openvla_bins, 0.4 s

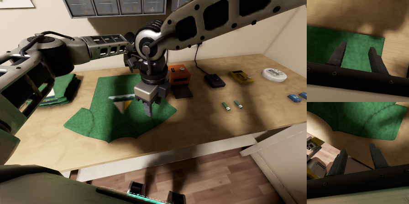R 0 16 369, 0 66 76, 51 -65 56, 50. L -101 -196 661, -4 29 96, 100 -7 7, 50. Base. Head 12 49. Camera 428, 0 -66 -76

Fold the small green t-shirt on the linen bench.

118 142 141 128 156 160 116 127 130 134 128 128 128 116 128 128 128 128 128
